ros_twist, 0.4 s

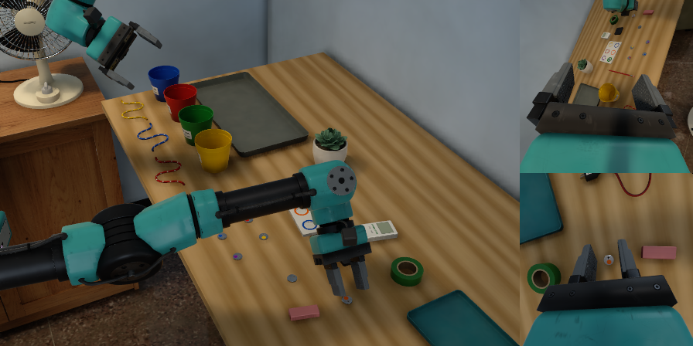R 872 -155 50, 16 -66 -74, -97 -24 0, 36. L 505 269 313, 77 -52 -36, -61 -46 -64, 94. Camera 629 -893 871, 8 80 -60, 99 -11 -1

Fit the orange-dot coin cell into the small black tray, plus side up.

right_twist: {linear: {x: -0.001, y: -0.001, z: -0.003}, angular: {x: 0.00, y: 0.00, z: 0.00}}
right_gripper: {position: 0.036}
left_twist: {linear: {x: 0.000, y: 0.000, z: 0.000}, angular: {x: 0.00, y: 0.00, z: 0.00}}
left_gripper: {position: 0.094}
